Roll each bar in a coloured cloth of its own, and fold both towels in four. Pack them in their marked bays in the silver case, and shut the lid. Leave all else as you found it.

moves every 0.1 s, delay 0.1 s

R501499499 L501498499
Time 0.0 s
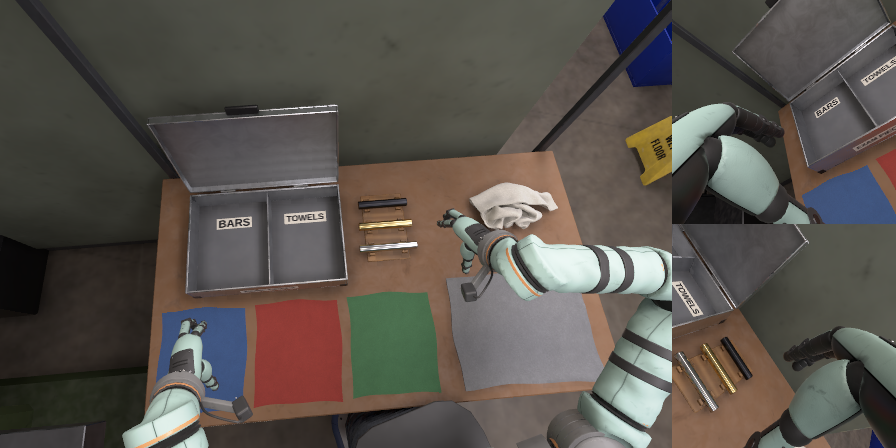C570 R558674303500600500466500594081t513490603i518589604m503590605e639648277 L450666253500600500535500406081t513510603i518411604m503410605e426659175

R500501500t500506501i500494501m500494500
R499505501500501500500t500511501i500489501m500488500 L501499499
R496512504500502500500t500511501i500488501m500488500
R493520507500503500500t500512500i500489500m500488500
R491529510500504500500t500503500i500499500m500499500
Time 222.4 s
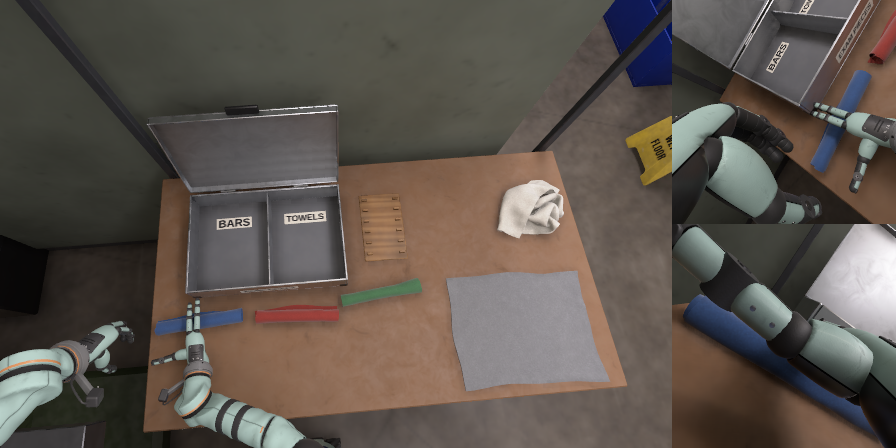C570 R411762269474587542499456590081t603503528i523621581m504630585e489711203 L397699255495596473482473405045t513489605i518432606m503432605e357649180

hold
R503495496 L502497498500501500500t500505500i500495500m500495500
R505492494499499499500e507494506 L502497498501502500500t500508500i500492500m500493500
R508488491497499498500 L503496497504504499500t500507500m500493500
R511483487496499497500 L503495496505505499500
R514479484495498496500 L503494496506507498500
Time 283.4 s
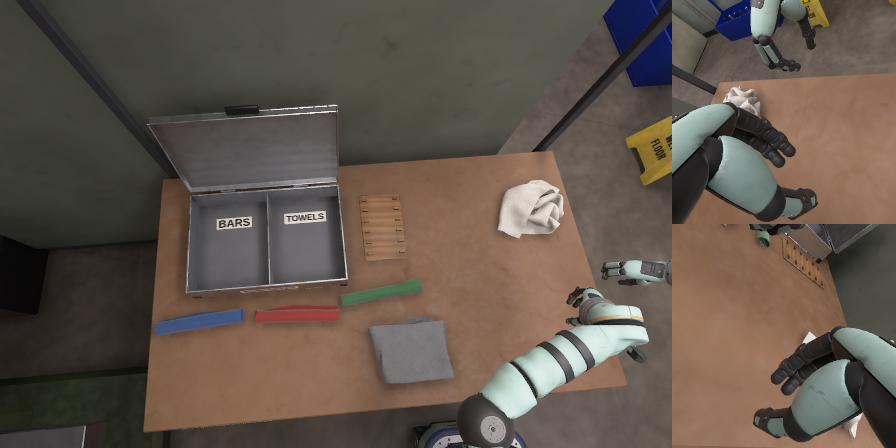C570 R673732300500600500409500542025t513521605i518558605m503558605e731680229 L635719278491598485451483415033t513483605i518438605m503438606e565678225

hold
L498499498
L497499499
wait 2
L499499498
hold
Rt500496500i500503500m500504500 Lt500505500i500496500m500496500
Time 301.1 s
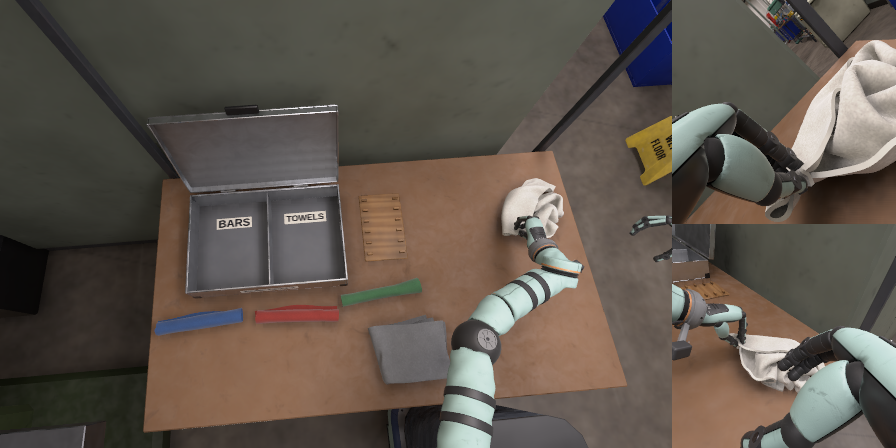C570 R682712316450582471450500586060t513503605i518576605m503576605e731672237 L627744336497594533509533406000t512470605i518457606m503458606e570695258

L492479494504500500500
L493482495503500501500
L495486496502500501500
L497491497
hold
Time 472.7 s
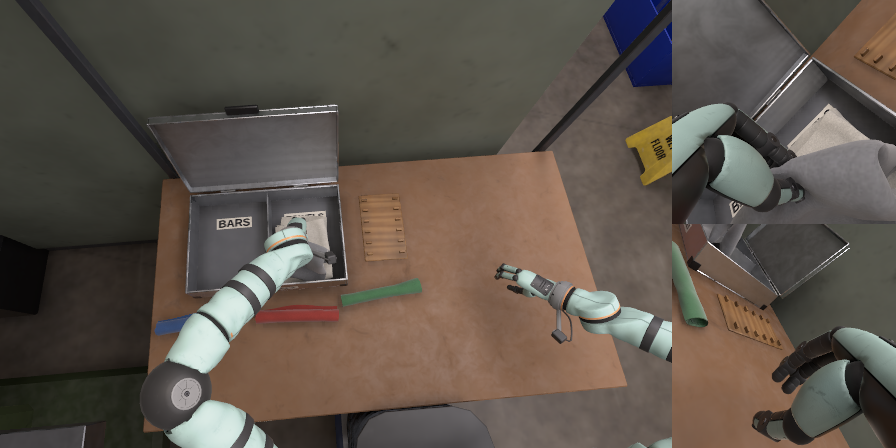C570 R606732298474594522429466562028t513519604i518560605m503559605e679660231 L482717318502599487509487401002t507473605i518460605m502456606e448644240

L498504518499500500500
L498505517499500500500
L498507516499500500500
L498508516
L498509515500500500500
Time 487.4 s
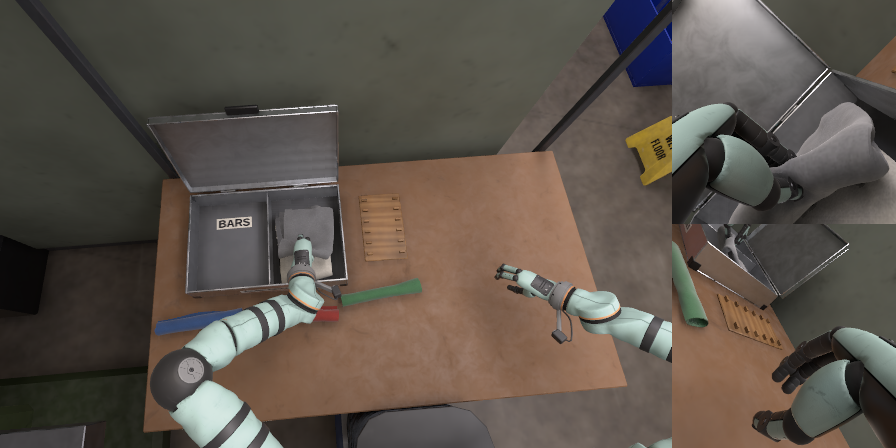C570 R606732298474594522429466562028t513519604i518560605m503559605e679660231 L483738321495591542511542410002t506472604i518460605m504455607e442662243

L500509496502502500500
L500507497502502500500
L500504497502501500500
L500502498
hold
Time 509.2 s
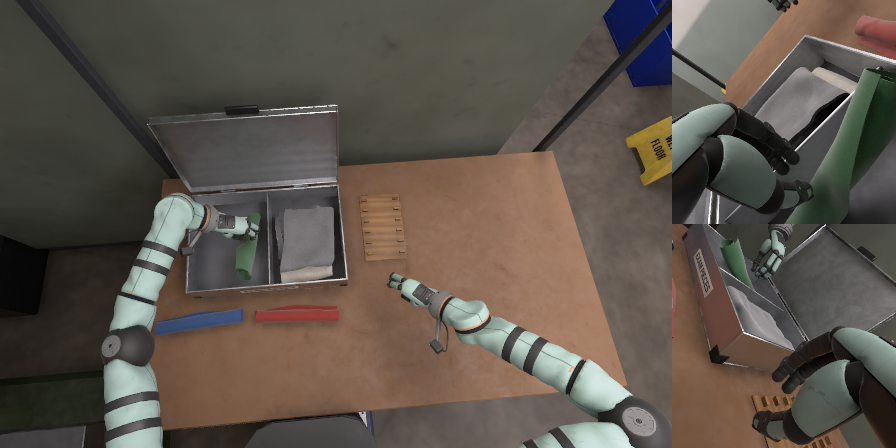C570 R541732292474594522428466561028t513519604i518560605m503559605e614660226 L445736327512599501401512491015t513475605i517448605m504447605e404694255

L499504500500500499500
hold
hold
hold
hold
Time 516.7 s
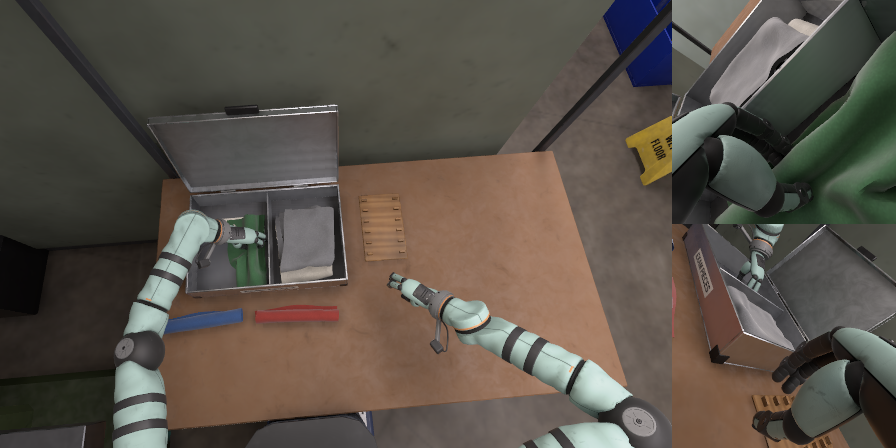C570 R541732292474594522428466561028t513519604i518560605m503559605e614660226 L445755327504600501402504480024t513478604i518442605m504441605e405702254

Lt500500499
hold
hold
hold
L499499498t500500501
hold
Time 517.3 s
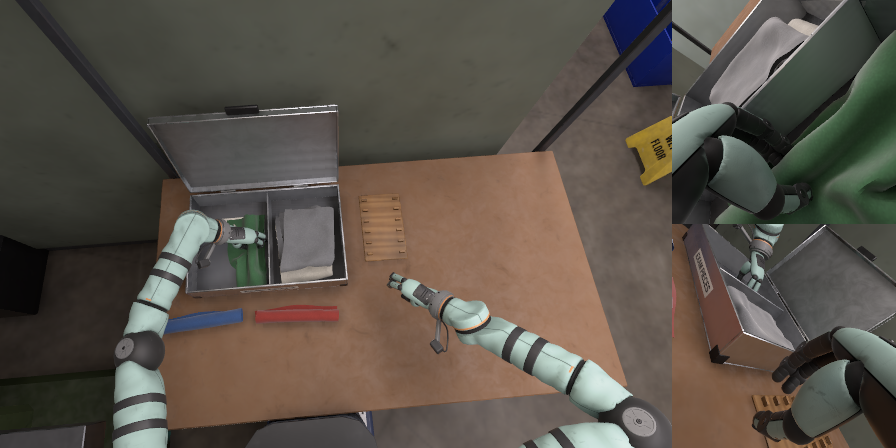C570 R541732292474594522428466561028t513519604i518560605m503559605e614660226 L445755327504600501402504480024t513478604i518442605m504441605e405702254

hold
hold
hold
Lt500496499i500503500m500502500
Lt501490497i499507498m500504499
Lt501485495i499511497m500506498
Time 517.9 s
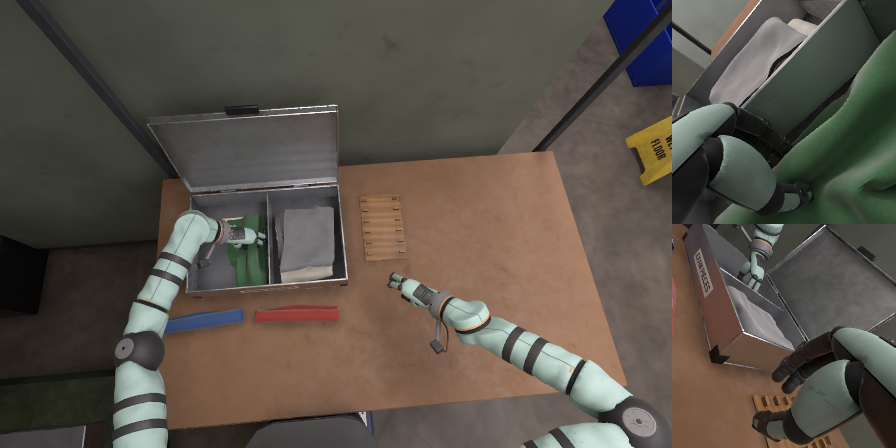C570 R541732292474594522428466561028t513519604i518560605m503559605e614660226 L445755327504600501402504480024t513478605i518442605m504441605e405702254

Lt502484495m500507498
hold
hold
L499499498
hold
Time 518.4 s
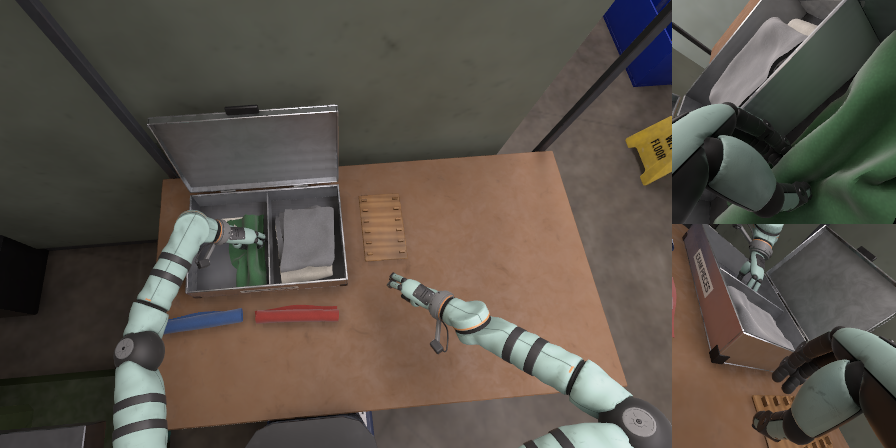C570 R541732292474594522428466561028t513519604i518560605m503559605e614660226 L445755327504600501402504480021t512477604i518443605m503442605e405702254

hold
hold
hold
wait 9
L498498498
L498497498
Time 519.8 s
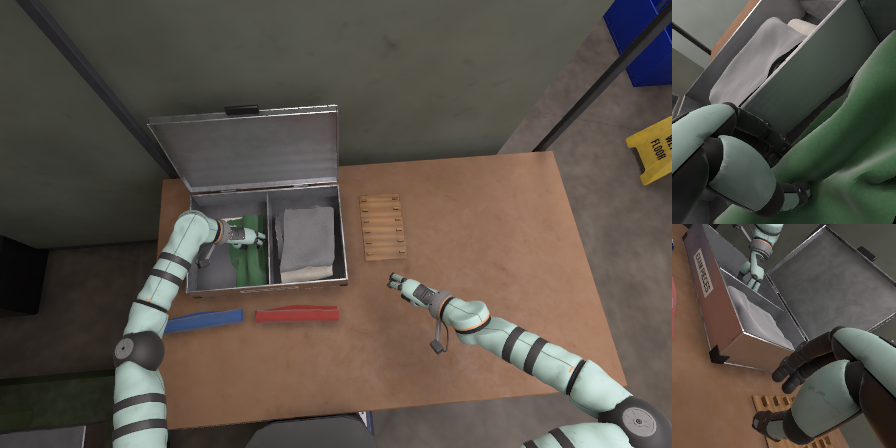C570 R541732292474594522428466561028t513519604i518560605m503559605e614660226 L444755326504600501402504480021t512477604i518443605m503442605e405702253

L499495498
L499493498
L499491498500500500500i500511497
L499490498
L499491498
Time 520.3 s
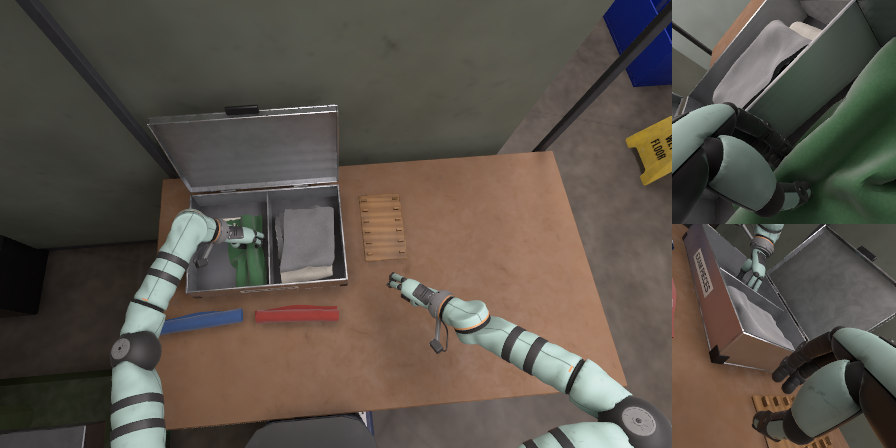C570 R540732292474594522428466561028t513519604i518560605m503559605e614660226 L444753326504600501402504480018t513475604i518445605m503444605e404701253

L499495498t501491498i500506499
L498497499t500499500m500500501e502495503
Lt500499500m500501500e502495503
L499498499t500497499i499504499m500502500
Lt500495499i499505499
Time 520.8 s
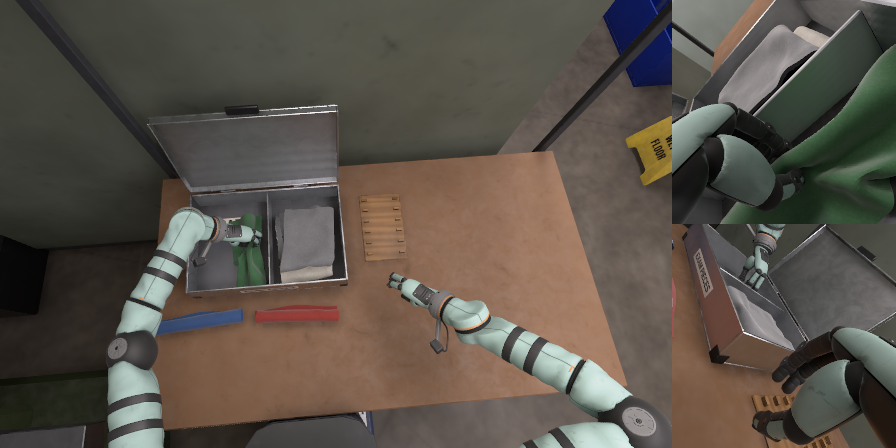C570 R541732292474594522428466561028t513519604i518560605m503559605e614660226 L444751327504600501402504480004t514466602i518451604m504448604e403699254

Lt500497500i500503499
Lt500500501i500502500
Lt500501501i500501500m500500501
Lt500502501
Lt500502501i500501500
Lt500505501i500497501m500498501
L499498498t500511501i500491501m500493501
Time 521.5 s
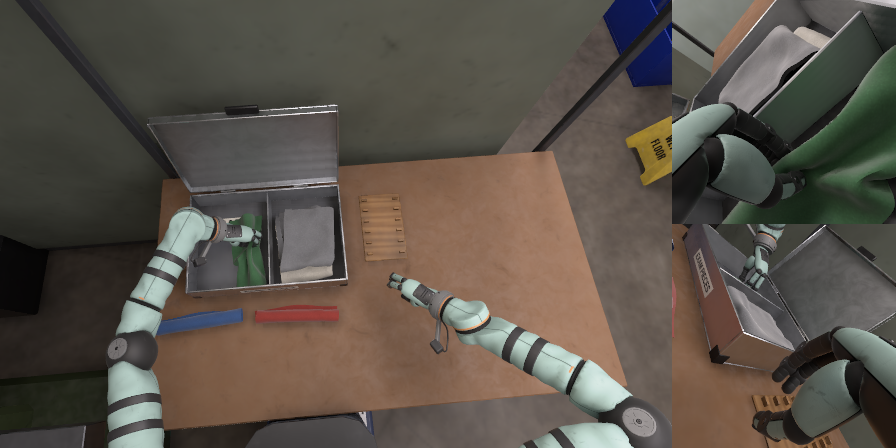C570 R541732292474594522428466561028t513519604i518560605m503559605e614660226 L444751326504600501402504480005t513468603i517451605m504449605e403699254

Lt500514501i500487501m500490501
Lt500512501m500491500
L500498499500500499500
hold
hold
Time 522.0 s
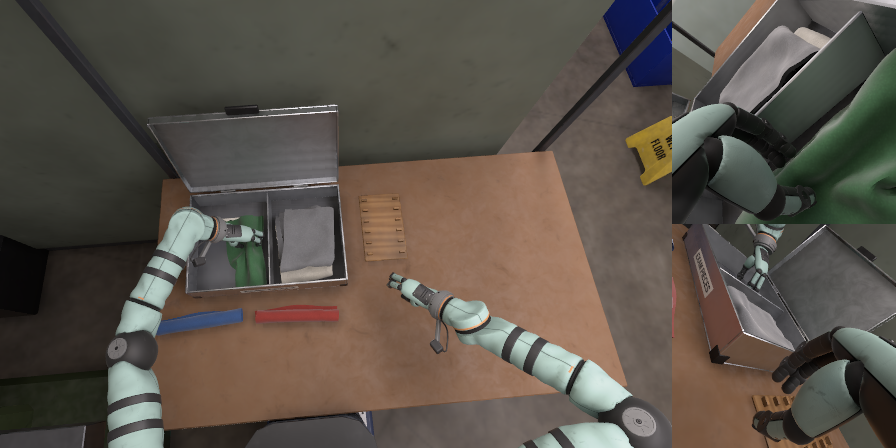C570 R540732292474594522428466561028t513519604i518560605m503559605e614660226 L444751327504600501402504480031t513482605i518439606m504438605e403699254

hold
L499497498
L499497499501500499500
hold
hold
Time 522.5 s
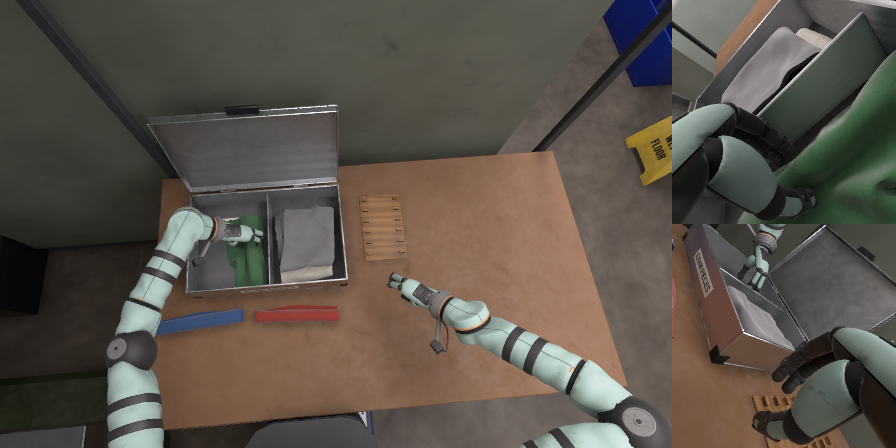C570 R540732292474594522428466561028t513519604i518560605m503559605e614660226 L443750327505600501402505480032t513483605i518438606m504438605e403699253

hold
L500499498
L500500498
L499502498
L499504498
L500505498
L500505499
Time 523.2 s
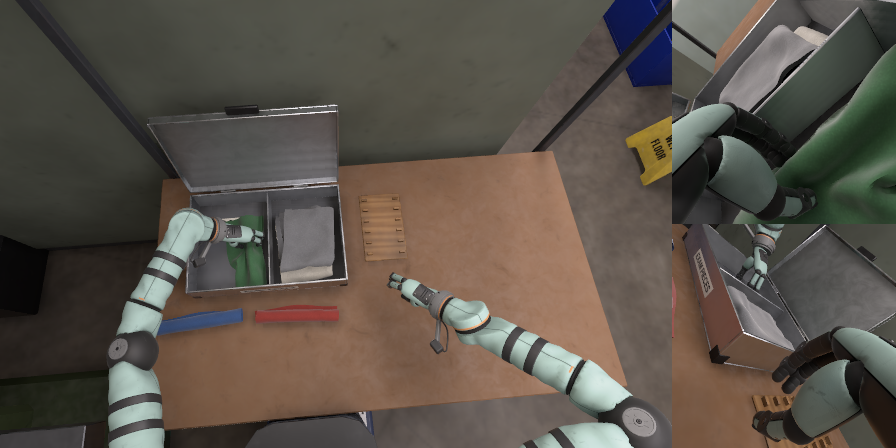C570 R541732292474594522428466561028t513519604i518560605m503559605e614660226 L444752327505600501402505480032t513483605i518438606m504438605e403700253

L499504499500500501500
L500503498
L500502498500500501500
L500502498499500502500
L500502498
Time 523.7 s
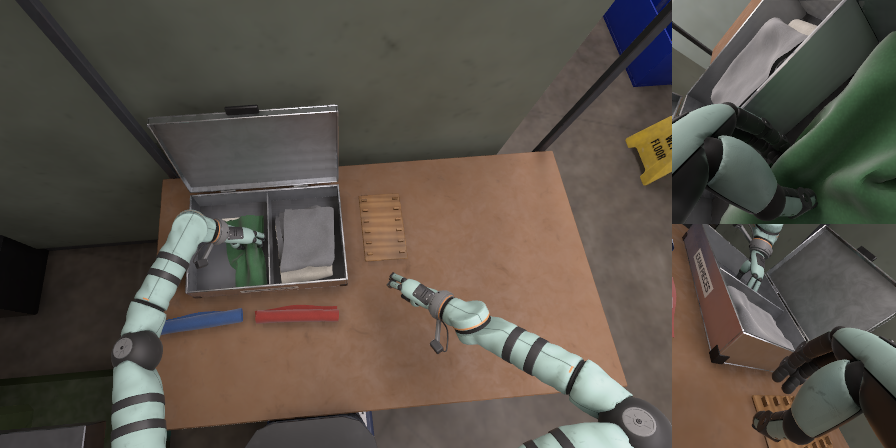C570 R541732292474594522428466561028t513519604i518560605m503559605e614660226 L444755327504600501402504480032t513483605i518438606m504438605e404701254

L500501498500500501500
L499501498
L499502499
Lt500501500
L499501498500500500500
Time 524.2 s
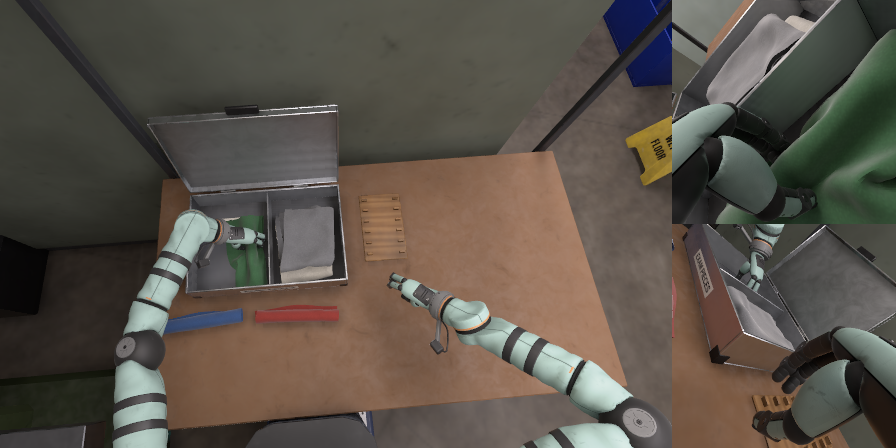C570 R541732292474594522428466561028t513519604i518560605m503559605e614660226 L444755327502600500402502480033t513483605i518438606m504438605e406701254

hold
Lt500501499i500500499
Lt500497500i500504500m500503500
Lt500492500i500506500m500508500
L499501498500500500500t500490500i500509500m500510500
L500501498500500501500t500496500i500506500m500505500
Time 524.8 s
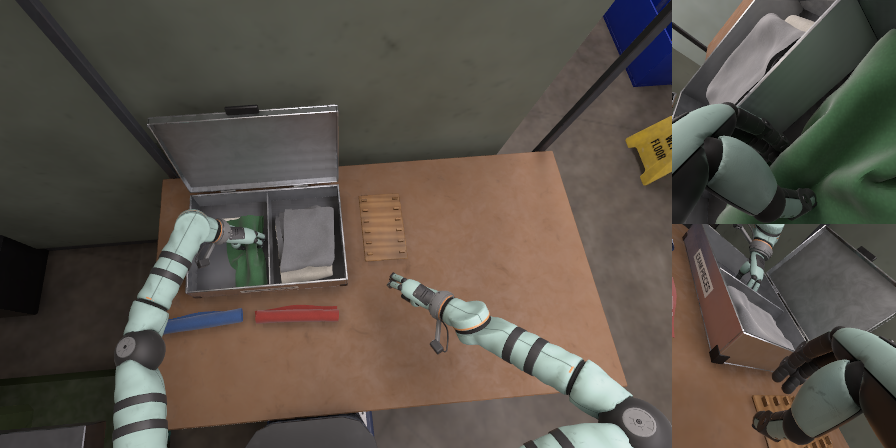C570 R541732292474594522428466561028t513519604i518560605m503559605e614660226 L444756327502600500402502480031t513483604i517440605m504439605e406701254

Lt500496500i500505500m500505500
Lt501493499i500505499m500503499
L499500498500500501500t502481494i500512496m500507497
Lt503470488i499519492m500511495
Lt503468487i499520492
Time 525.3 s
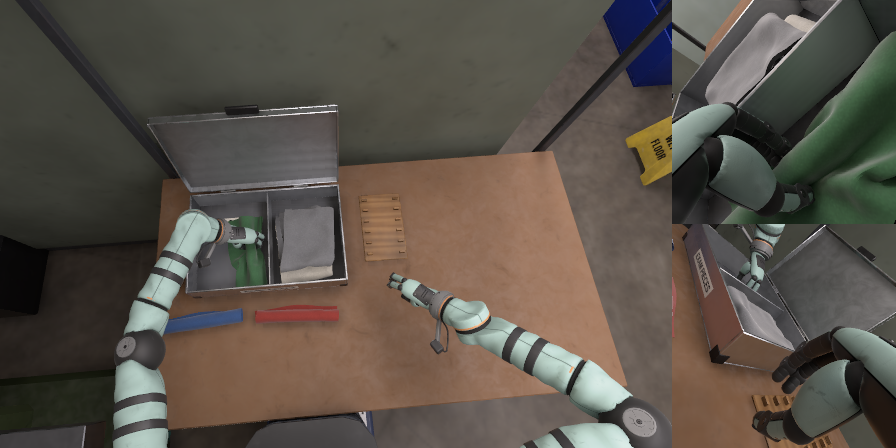C570 R541732292474594522428466561028t513519604i518560605m503559605e614660226 L444755327501600500402501480022t513479605i518446606m503445606e406701254

Lm501511496
Lm501511496
hold
hold
Lt503470488
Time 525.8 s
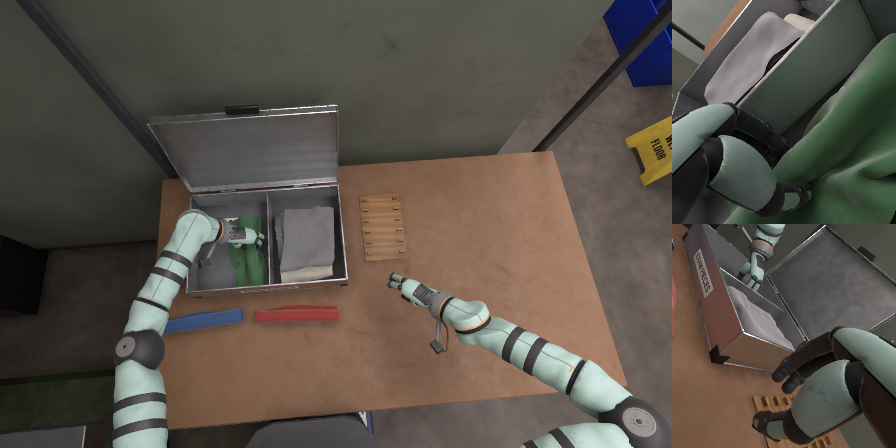C570 R541732292474594522428466561028t513519604i518560605m503559605e614660226 L444756327500600500402500480020t513478605i517446605m504446605e406701254

Lt503471489i499518493
Lt503472490m500510497
Lt503473490i500517494
L499500499
Lt502474491
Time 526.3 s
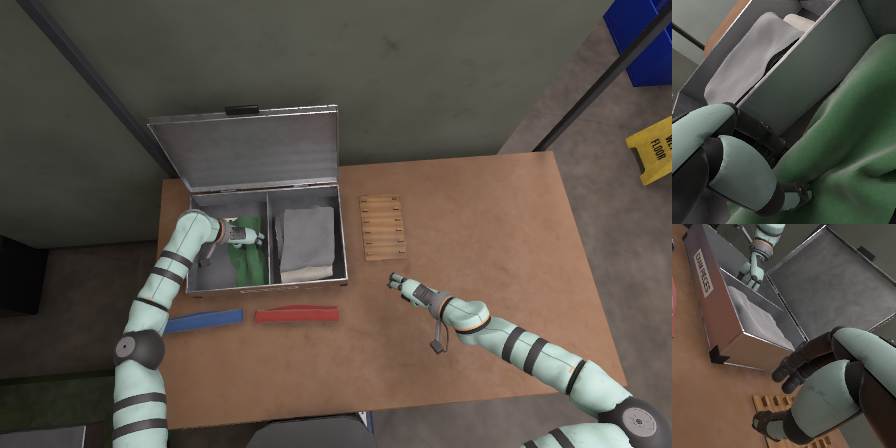C570 R541732292474594522428466561028t513519604i518560605m503559605e614660226 L444756327500600500402500480019t513478605i516446605m503446605e406701254

L499500498t501475491i499516494m501509497
Lt501475492i499515495
Lt501476492
Lm500508497
Lt501477492
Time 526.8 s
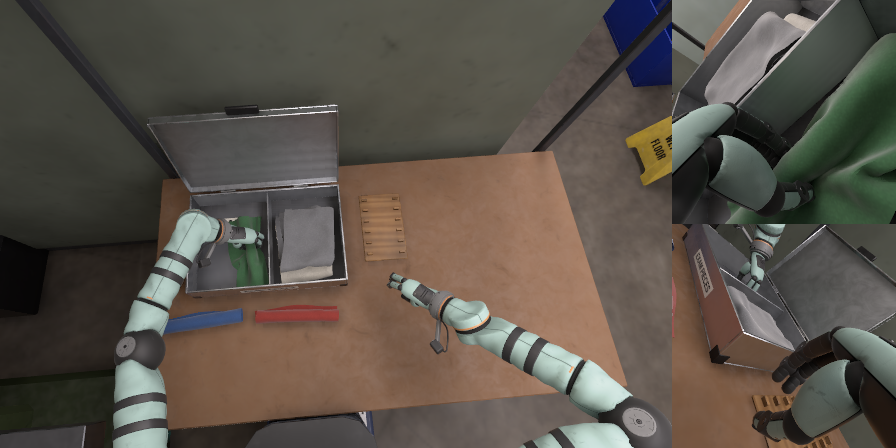C570 R541732292474594522428466561028t513519604i518560605m503559605e614660226 L444756327500600500402500480019t514478605i518447605m504446605e406701254

Lt501478493i499514495
hold
hold
L499499498
L499498498
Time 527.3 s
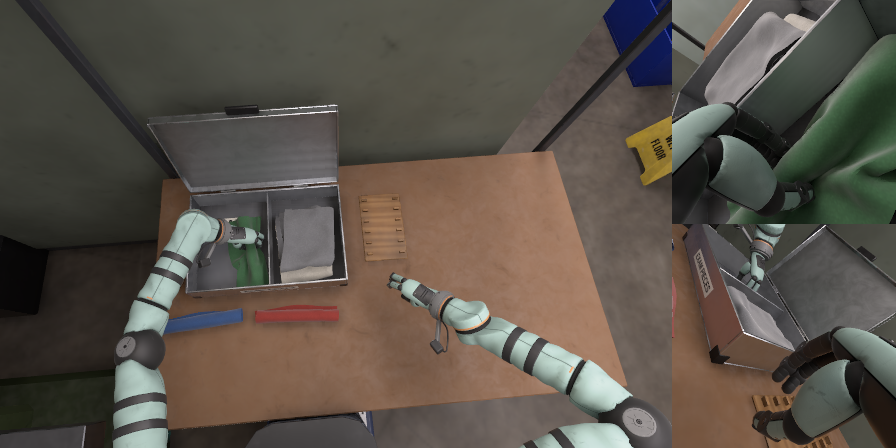C570 R541732292474594522428466561028t513519604i518560605m503559605e614660226 L444756327500600500402500480019t514478605i517447605m503447605e406701254

L499496498
L499494498t501477492
L499491498
L500489498i500515495
L500489498t501476492
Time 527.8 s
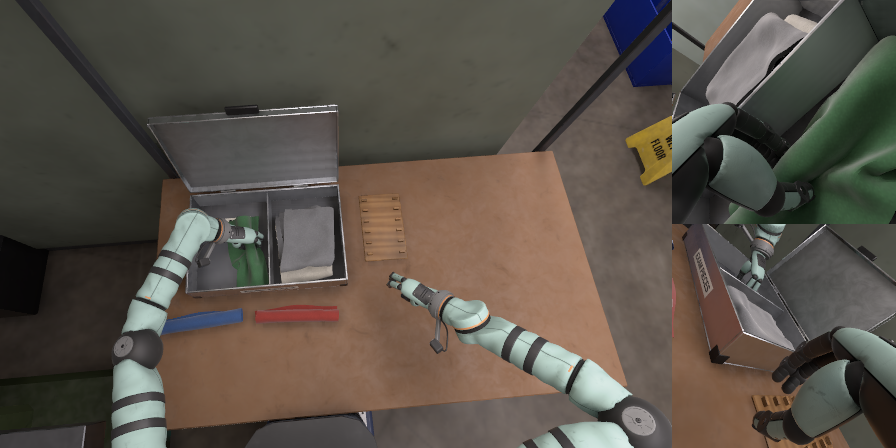C570 R540732292474594522428466561028t513519604i518560605m503559605e614660226 L444754327500600500402500480019t514478605i517446606m503447605e405700254

L500488498
L500489498
L500492498
L500494498t501478493
L499495498t501479493i500514495
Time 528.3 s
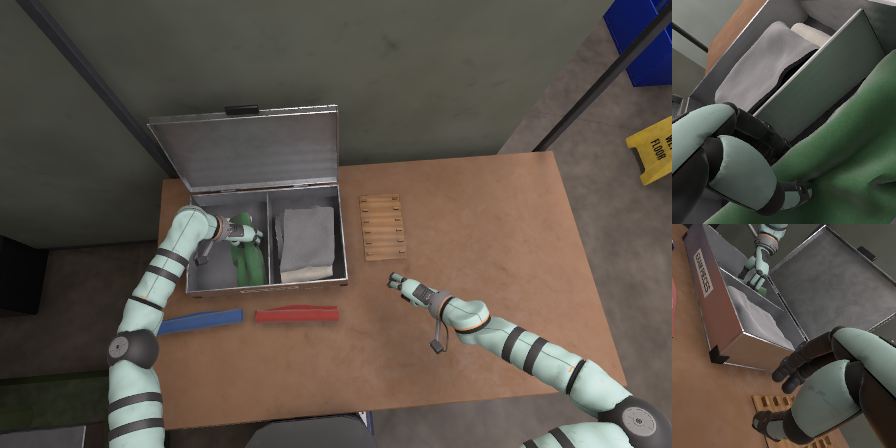C570 R540732292474594522428466561028t513519604i518560605m503559605e614660226 L444751327500600500402500480018t514477605i517446606m503447605e404698254

Lt501480494
Lt501481494m501506498
Li499513496
Lt501482495
Li499512496
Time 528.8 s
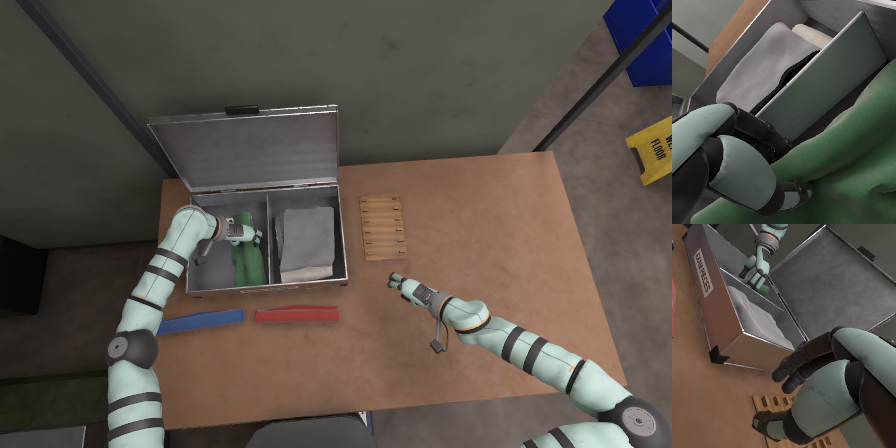C570 R540732292474594522428466561028t513519604i518560605m503559605e614660226 L444750327500600500402500480018t513477605i518447606m504447605e403698254

hold
Lt501483495
Lt501484495i499511496
Lm500505498
Lt501484496i499510497
hold
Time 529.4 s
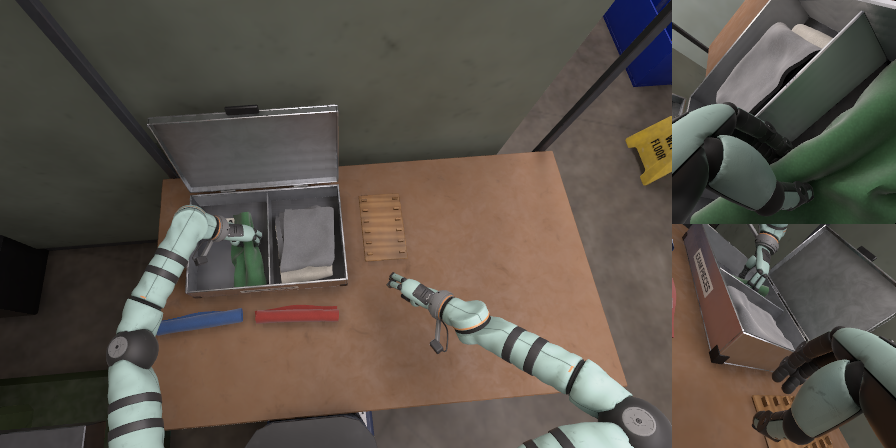C570 R540732292474594522428466561028t513519604i518560605m503559605e614660226 L444750327500600500402500480018t513477605i518447606m504448605e403698254

Lt501483495i499511496m500506498
hold
Lt501484495i499511497m500505498
Lt501485496i499510497
hold
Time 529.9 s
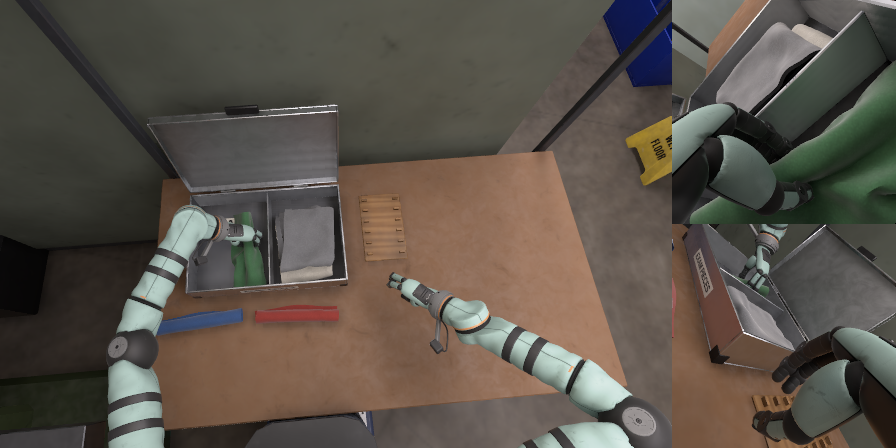C570 R540732292474594522428466561028t513519604i518560605m503559605e614660226 L444750327500600500402500480017t513477605i518447606m504448605e403698254

hold
Lt501486496i499509497
Lt501487497
L500498498m500504499
L500501498
L499504498
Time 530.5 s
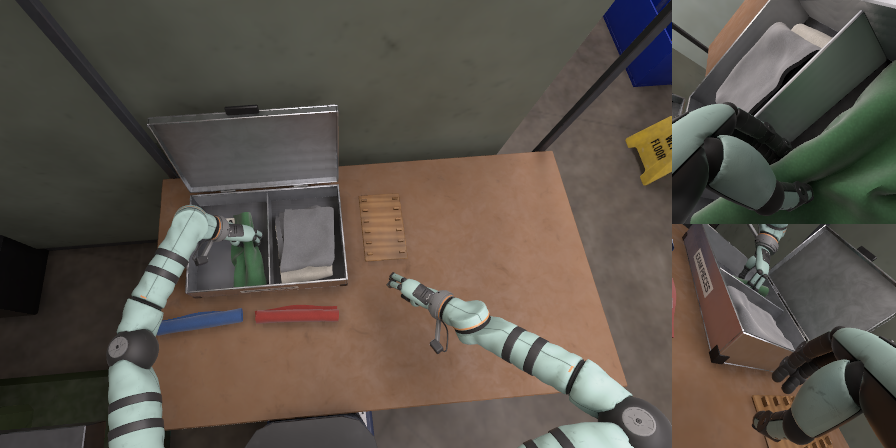C570 R540732292474594522428466561028t513519604i518560605m503559605e614660226 L444751327500600500402500480018t512478605i517447606m503448606e403698254

L499505498i500508498
L499505498t501488497
L499504498i500507498
L499502498t501489497
L499500498t501490497i500506498m500504498
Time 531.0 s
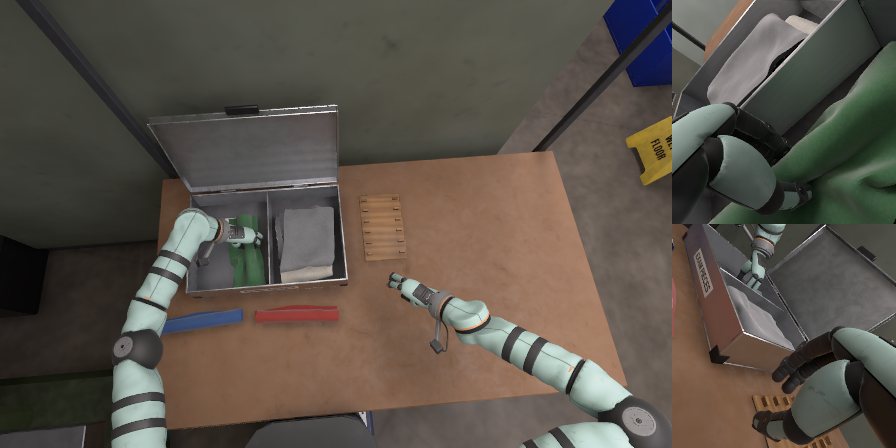C570 R540732292474594522428466561028t513519604i518560605m503559605e614660226 L443755327500600500402500480018t513478605i518447606m503447606e405700254

Lt501491498
Lt501490498
Lt501486497i499508498m500505498
Lt501483495i499510497
hold
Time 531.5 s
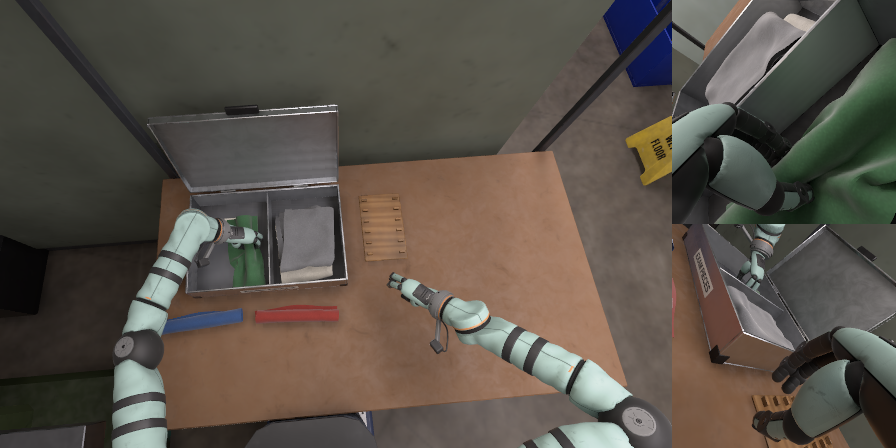C570 R540732292474594522428466561028t513519604i518560605m503559605e614660226 L443755327500600500402500480018t513478605i518447606m503448606e405701254

L500498498t501486496i500508498m501504498
Lt500494498i500500499m501498499
L500497498t500504499i500492499m500491499
Lt500507500i500490500m500490500
Lt500508500i500490500m500491499
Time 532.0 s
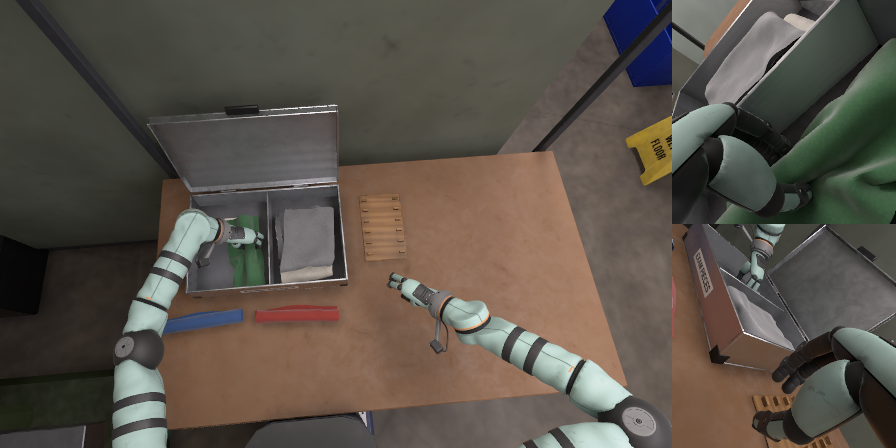C570 R540732292474594522428466561028t513519604i518560605m503559605e614660226 L443755327500600500402500480024t513479604i518443605m503442605e405701254

L499498498i500495500m500495500
Lt500502500m500499500
hold
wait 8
L500497498
L500496497
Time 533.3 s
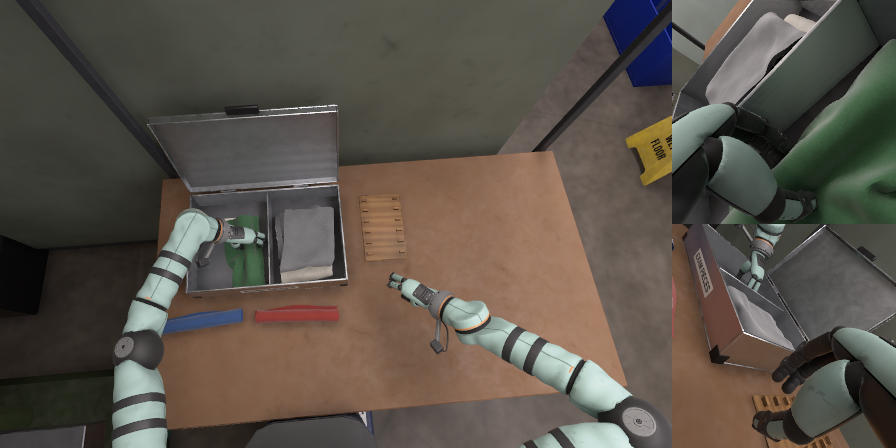C570 R541732292474594522428466561028t513519604i518560605m503559605e614660226 L443755327500600500402500480036t512485605i518436605m503437605e405701254

L500495494
L500495492
L500497491
L501499491
L500502493
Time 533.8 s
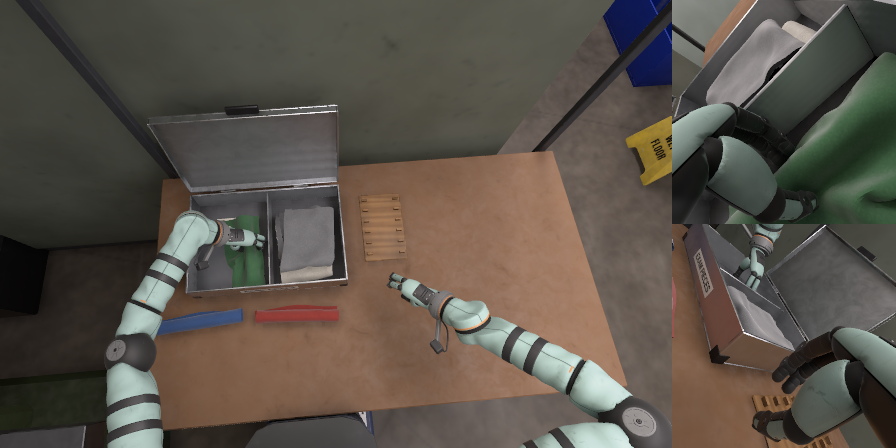C570 R541732292474594522428466561028t513519604i518560605m503559605e614660226 L444754325500600501402500480036t512485605i518436605m503437605e401701252

L500504496
L500504498
L500502498
hold
Lm500499500
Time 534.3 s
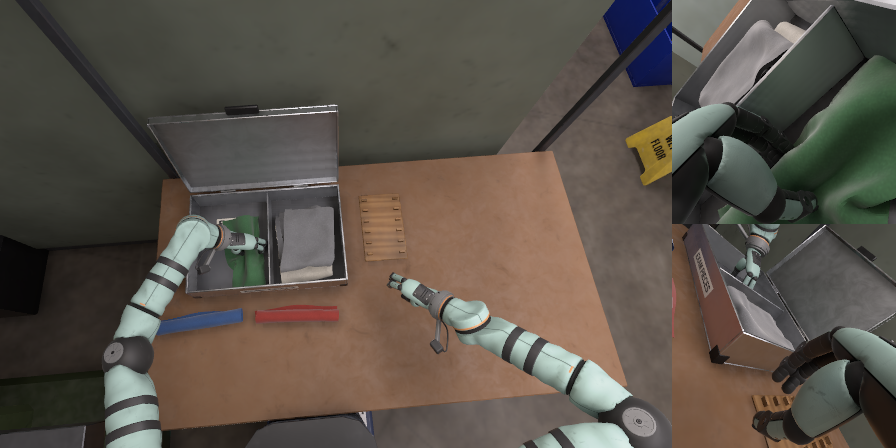C570 R541732292474594522428466561028t513519604i518560605m503559605e614660226 L444756323500600500402500480036t512485605i518436605m503437605e400702251

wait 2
Lt500494500i500505500m500505500
Lt500488500i500511500m500511500
Li500511500m500511500
Lt501490498i500506499m500503499
Lt502478492i499513496m500507497
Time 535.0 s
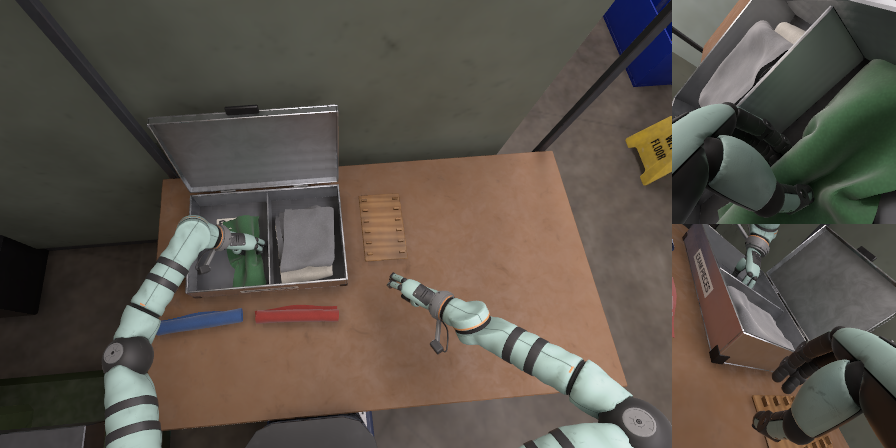C570 R541732292474594522428466561028t513519604i518560605m503559605e614660226 L444756323500600500402500480024t512479605i518443605m503443605e400702251

Lt504468487i499519493m500511496
L499500499
Lm501511496
hold
Li499518493m501510496
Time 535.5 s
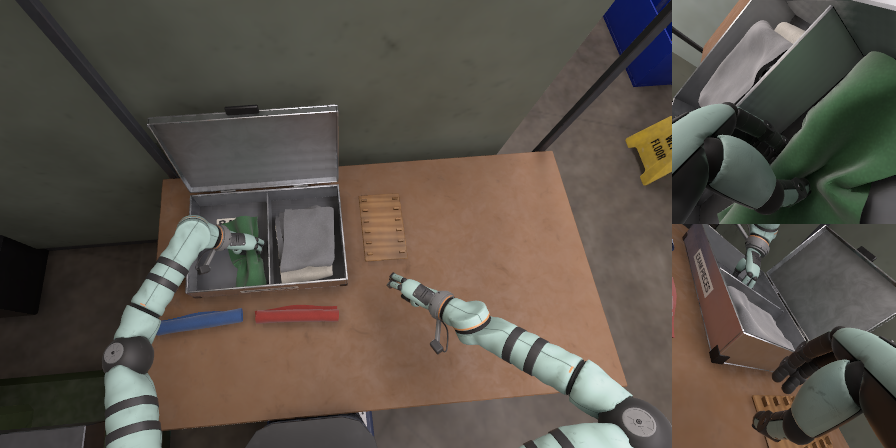C570 R541732292474594522428466561028t513519604i518560605m503559605e614660226 L444756323500600500402500480016t513474604i518446605m503446605e400702251

hold
hold
hold
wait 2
Lt502474489
Li499517494
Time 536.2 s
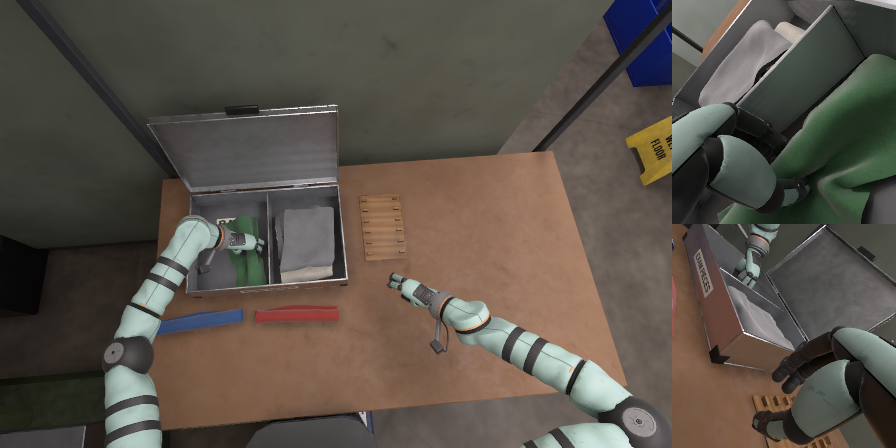C570 R541732292474594522428466561028t513519604i518560605m503559605e614660226 L444756323500600500402500480015t514474604i518446605m504446605e400702251

hold
hold
L499499498
L499497498
L499495499t502475489
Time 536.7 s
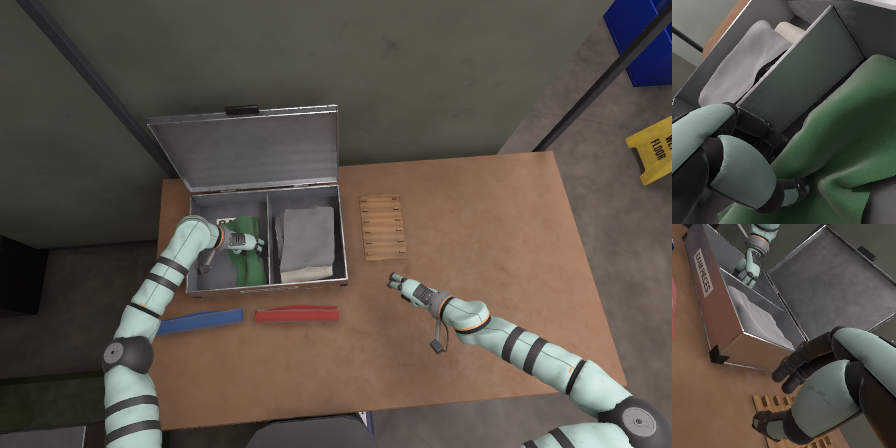C570 R541732292474594522428466561028t513519604i518560605m503559605e614660226 L444756323500600500402500480016t514474604i519446605m504445605e400702251

L500492499
L500489498m500510497
L500487498t502475490i498516494
L500488498t502476490m500510496
L500488498
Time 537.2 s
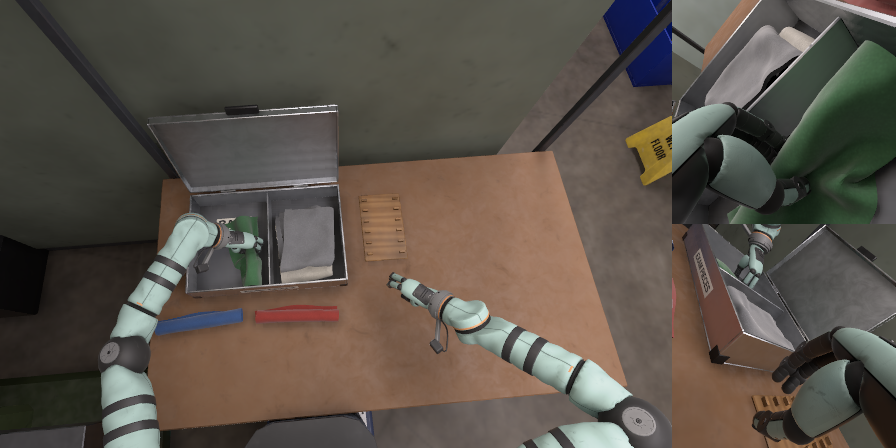C570 R540732292474594522428466561028t513519604i518560605m503559605e614660226 L444752323500600500402500480015t514473604i518446605m504445606e399701251

L499490499t502478491i500516495
L499494499t501478492i500515495m500509496
L500496498t501479492
Li499514495
Lt501480493
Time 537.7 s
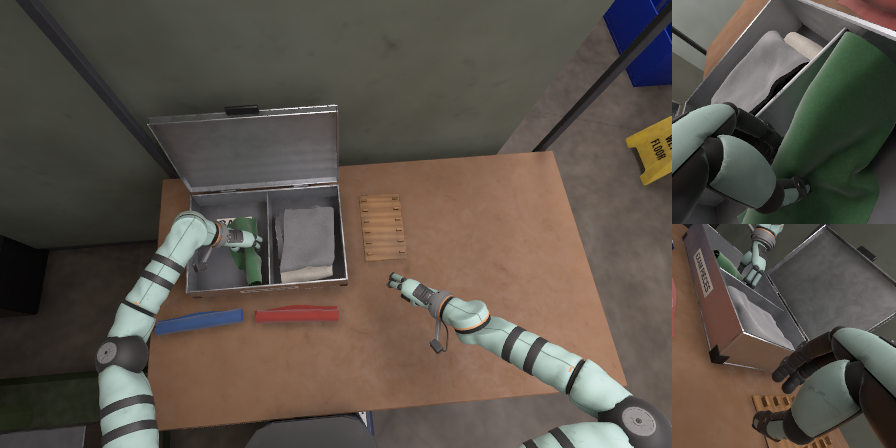C570 R540732292474594522428466561028t513519604i518560605m503559605e614660226 L444750323500600500402500480015t514473604i518446605m503445606e398699251

Lt501481493i499513496m501508497
hold
hold
Li500513496
hold
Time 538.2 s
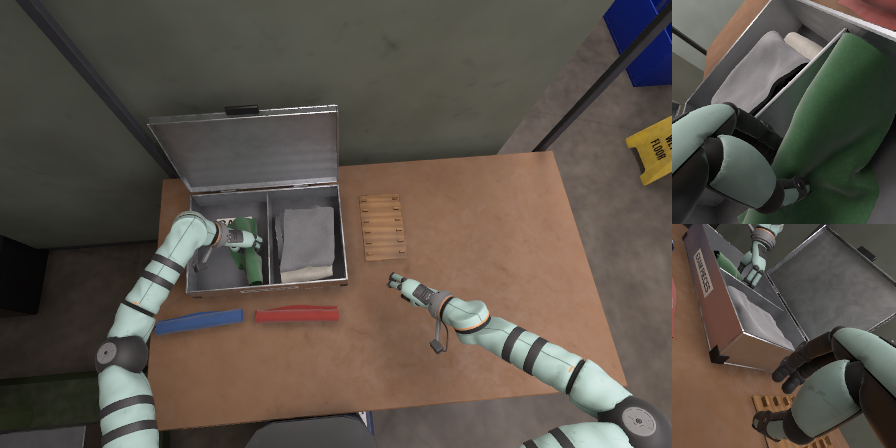C570 R540732292474594522428466561028t513519604i518560605m503559605e614660226 L444750323500600500402500480015t514474604i517446605m504445606e398699251

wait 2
Lt501482494
Li500512496
hold
L499498499
L499499499
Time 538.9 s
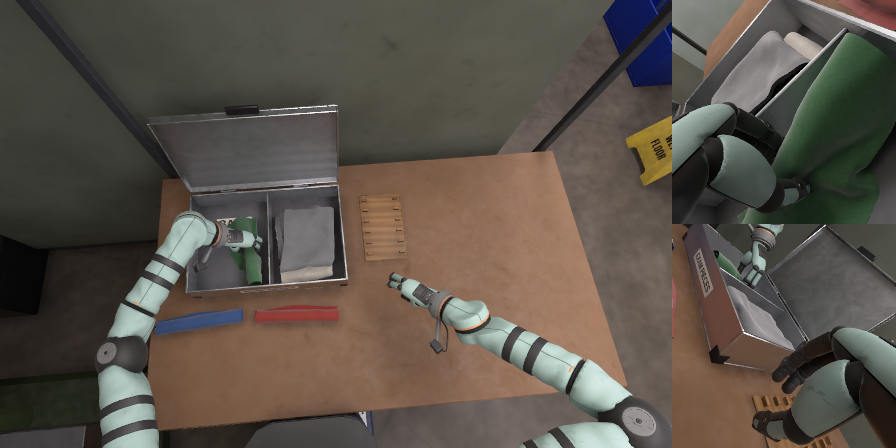C570 R540732292474594522428466561028t513519604i518560605m503559605e614660226 L444750323500600500402500480015t514474604i518446605m504446606e398699251

L500501498t500482494
L500504498m500507497
L499506498t500483494
L499506498
L499504498
